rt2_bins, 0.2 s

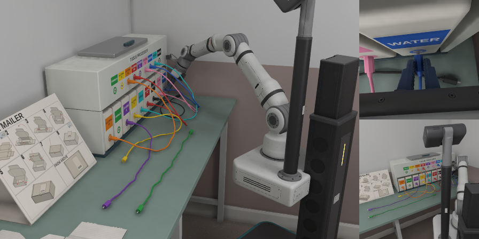R 816 -83 72, 44 24 -87, 46 -89 -1, 14. Base. Camera -762 1444 713, 65 -67 -35, -71 -70 0

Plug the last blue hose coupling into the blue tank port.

0 132 130 128 128 128 128 254 128 128 128
